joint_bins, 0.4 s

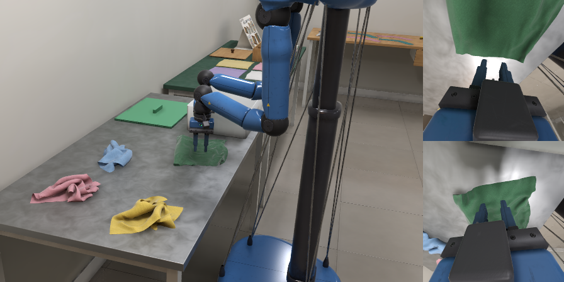R joints -17 -4 107 0 -102 91, 402 -120 879, 2 0 -100, -96 -27 -2, 32. L joints -21 -13 116 -1 -102 -54, 340 119 879, 2 1 -100, -96 -27 -2, 30. Torso joints 767. Base. Camera -140 1739 1612, 24 -89 -38, -96 -27 4

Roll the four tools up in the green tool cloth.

130 146 110 129 124 126 87 140 141 117 130 122 117 93 128 128 128 128
